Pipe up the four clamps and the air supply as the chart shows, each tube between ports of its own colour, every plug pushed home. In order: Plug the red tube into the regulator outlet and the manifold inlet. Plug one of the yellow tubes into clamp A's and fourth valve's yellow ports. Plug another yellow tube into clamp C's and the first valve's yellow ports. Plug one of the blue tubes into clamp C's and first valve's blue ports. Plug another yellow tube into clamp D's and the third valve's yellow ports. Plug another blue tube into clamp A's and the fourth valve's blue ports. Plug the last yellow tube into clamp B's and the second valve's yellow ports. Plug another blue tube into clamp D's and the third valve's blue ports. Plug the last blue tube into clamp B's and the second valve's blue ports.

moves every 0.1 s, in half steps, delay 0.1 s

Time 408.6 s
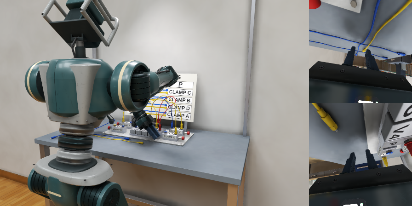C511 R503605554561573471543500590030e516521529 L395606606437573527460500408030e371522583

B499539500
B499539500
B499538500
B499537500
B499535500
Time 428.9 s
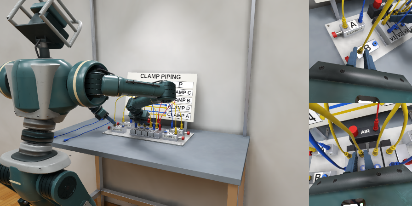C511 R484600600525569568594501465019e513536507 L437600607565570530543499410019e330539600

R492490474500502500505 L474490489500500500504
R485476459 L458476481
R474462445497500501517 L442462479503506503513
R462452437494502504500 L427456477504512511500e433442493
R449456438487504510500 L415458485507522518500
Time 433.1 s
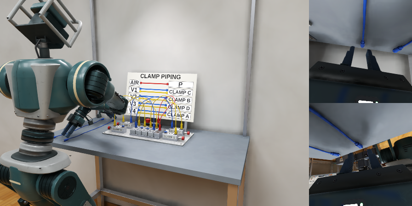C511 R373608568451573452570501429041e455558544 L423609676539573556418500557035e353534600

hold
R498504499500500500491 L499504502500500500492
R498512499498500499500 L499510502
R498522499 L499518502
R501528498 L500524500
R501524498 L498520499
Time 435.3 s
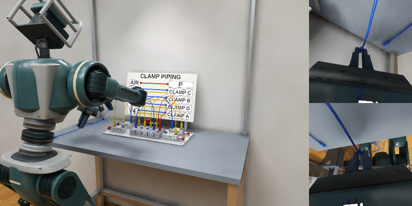C511 R401591561465587465587516453012e479547540 L418591677529585545405521521010e351526601

R630470472535466496500 L468470458464456488500
R627488475535466496500 L467490446462456488500e461472500
R622498477535466496500 L467500440463456486500
R618502480537464495500 L465504430462454488500
R613504482537464495500 L466504419462454488500
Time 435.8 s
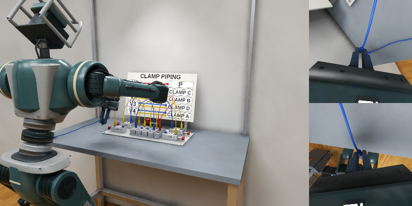C511 R434586554475596486596523488012e505539520 L410586663525593526409532473010e342518602

R605504485536466494500e554480388 L467504411464456488500e437484494
R599504489535468496500 L470506404462456488500e436484492
R594502491535468496500 L473506398462456488500
R588504493535468496500 L479506394463456486500
R586504498537470495500 L492504385463452486500
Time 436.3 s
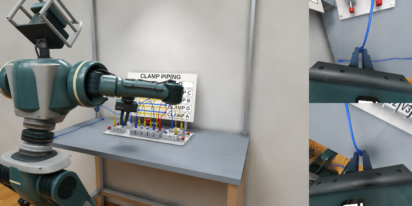C511 R460586551479597511595518525012e519535489 L402587639530595505433524429010e325514600

R586504503539472495500 L508504377462446483500e450494485
R587502506540482498500 L538504373463440479500e472490490
R587502510538492497500 L567504377468438479500e504488500
R577502510531504498500 L584504397476444481500e535488509
R564502508522512501500 L593504423484452482500e562484514
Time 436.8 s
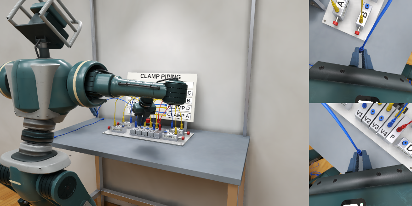C511 R483587552478589540590503544012e519530461 L411587607546589496482505402010e315512597

R553500508516520503500 L597502444492458483500
R547500508512524503500 L602500457498462486500
R545500507510528502500 L601500464499466487500
R545500507510528502500 L601502468501464487500
R543502506512526503500 L601500468503464488500
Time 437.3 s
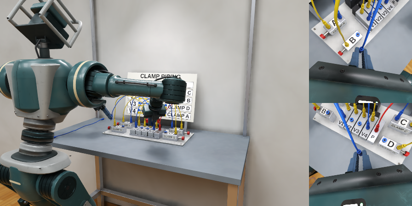C511 R496588554486582555597500525012e517527452 L437588594557582510517500401010e336511601

R542500508513526501500 L603500469503464488500
R544500509511528500500 L603500469503464488500e610542483
R544500509511528500500 L603500469505464489500e618534469
R544502515511524500500 L606500472505468489500e615532461
R542502523511520500500e501504503 L607502479507474490500e607532451
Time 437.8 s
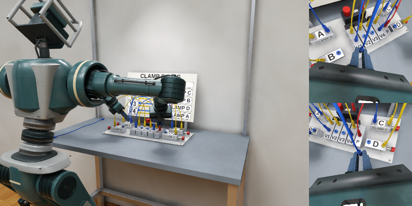C511 R508588556500576565600500500012e516526449 L464588585558576531547500412010e365521598

R536504533511514500500e503502508 L598502495507482490500e589526452
R525514542511508500500e509518530 L582512508506488492500e568530460
R516520544509504500500 L562520518504494491500e542532470
R507524543507500499500 L543530521503498493500e528530477
R502526529 L526524520
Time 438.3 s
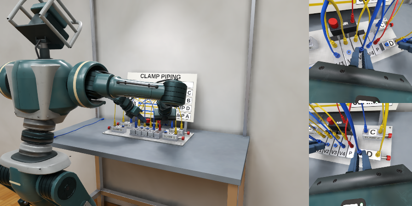C511 R515591566506569572600500491010e517530454 L486591585559569542558500418010e386529586

R503518519503500499500 L514518513
R501510507 L505512509502500501500
hold
hold
R500500500
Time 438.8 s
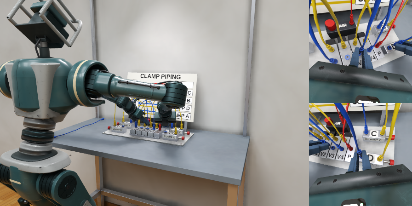C511 R516594570506568573600500491010e518532459 L489595588560568542558500418010e388532584

hold
hold
hold
hold
R498508499492500499500 L500504500496500500500
R497514501486500498500 L500510500492500503500
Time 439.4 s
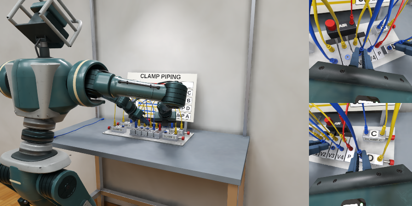C511 R516594570506568573600500491010e518532459 L489595588560568542558500418010e388532584

R499516502487500499500 L500512500
R500514500 L501514498
R501514498 L501514498
R500516500 L500516500
R500518500 L500518500
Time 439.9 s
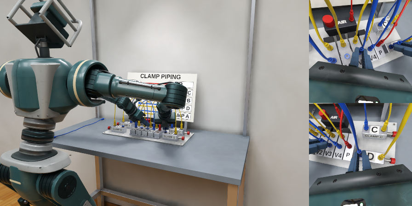C511 R515598570507574567600499492010e519534462 L489598588559570540558498418010e389534584

R498522499 L500522500
R498526499 L500524500
R500528500 L500528500
R500528500
R500522500
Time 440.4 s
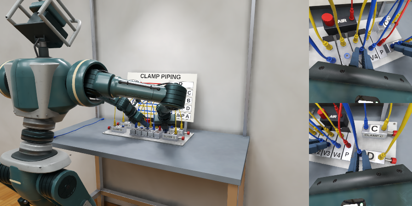C511 R515600570507572569600498491010e519535462 L489600588560569541558499418010e389536583

R500508500 L500508500
R500500500 L500498500
R500496500 L500496500
hold
hold
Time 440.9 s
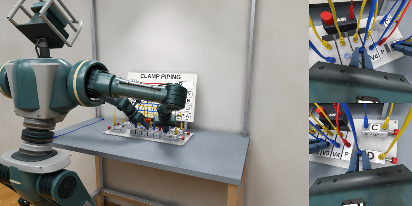C511 R515601570507574567600499492010e519535462 L489600588559570540558498418010e388536583

hold
hold
hold
hold
hold
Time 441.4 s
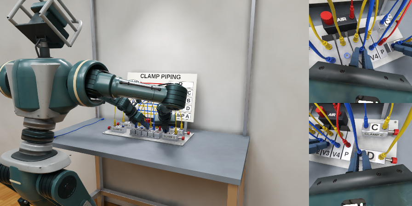C511 R515601570507574567600499492010e519535462 L489600588558571540558498418010e389536583

hold
R498496499500500500510 L500496500501500498510
R498496499500500500509 L500496500501500498509
R499500497
R501504498500500500500
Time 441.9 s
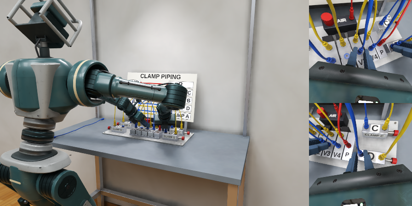C511 R515600570507574567600499492019e519534463 L489599588559570540558498418019e388536583

R501502494 L497502497
R499498487 L491500492
R497490472500500500505 L476490485500500500504e487486514
R494476458 L460476476e479470523
R486462448497502501518 L441464474501504503512e467462531
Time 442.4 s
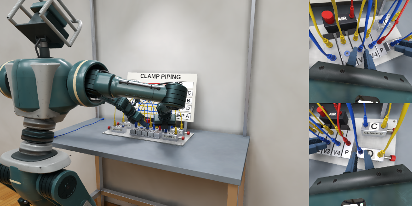C511 R515599567507574567600499492023e518533460 L487599586559570540558498418023e387535585

R470450450495502502500 L423454477501508507500
R453454464492502503500 L405456493503514512500
R434470482489504506500 L388470507505522519500
R421482500486506507500 L380484519506526522500e404442541
R415494509483508508500 L379494528505528524500e401444531
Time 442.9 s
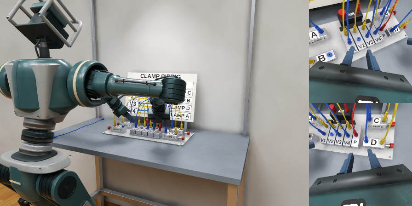C511 R505589556506577563599501489041e516527450 L465589582557574536549505413035e371523595

R414498512483508508500 L377500531507528525500e396448524
R414500512483506508500 L378500529507530525500e396450513
R414500512483506508500e510524581 L379500528507530525500e395448504
R414498512483506508500 L380500530505528524500e399452495
R411498513483506510500 L377500531507528525500e398454488
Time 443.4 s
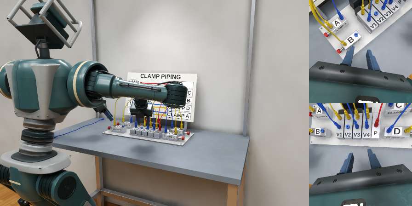C511 R483588559504586551598505482041e520534467 L434588589549583527522518404035e344509601

R414500512483506510500 L380500530507530525500e394472482
R414500512483506508500 L379500528506530527500e380506480
R414498512483508508500 L378500529504530526500e374530473
R414498512483508508500 L381500528505530524500e383530464
R416500511483506508500 L385500528507528525500e396528459
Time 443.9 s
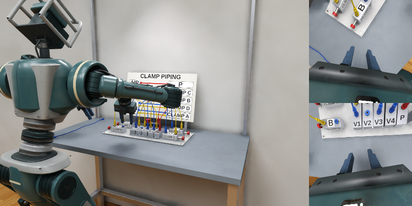C511 R460587562501593537596509475041e517540493 L402587597536591520492524403035e314506596

R431500509486504507500 L402500525506526522500e413526460
R447498507489504506500 L424500519505522519500
R467500505493504506500 L453500512503514512500
R486500502496502505500 L480498506501508507500
hold
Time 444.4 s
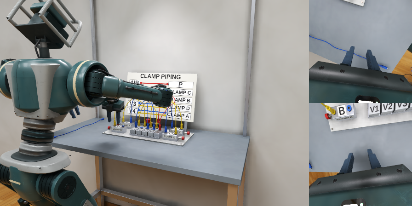C511 R444587564497597526595511469041e509542512 L379587602525595518468526409035e294512587

L499500502
R500500500
hold
hold
B500503500
B500508500
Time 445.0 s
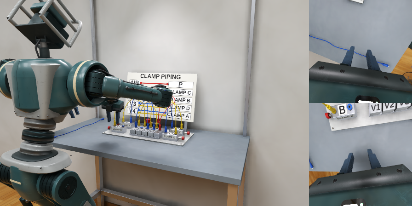C511 R443587564496597525594512469041e509543512 L378587603524596518466525409035e294512586

B500516500
B500523500
B500529500
B500531500
B500531500
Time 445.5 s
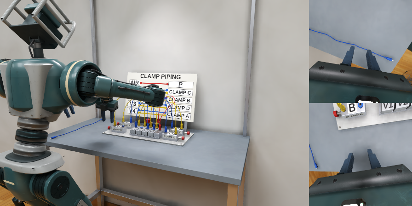C511 R434587569496597525594512469041e501543516 L369587607524596518466525409035e286512590

B500528500
B500522500
B500514500
B500506500
hold
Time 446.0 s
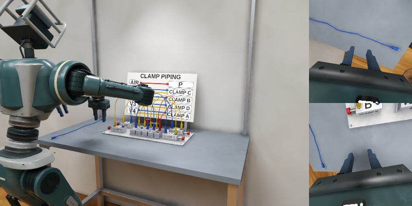C511 R423587574496597525594512469041e489543521 L358587613524596518466525409035e274512596

hold
hold
hold
hold
R491500500497502501500 L507500510504506502500
R478500501492504503500 L512500523507514505500
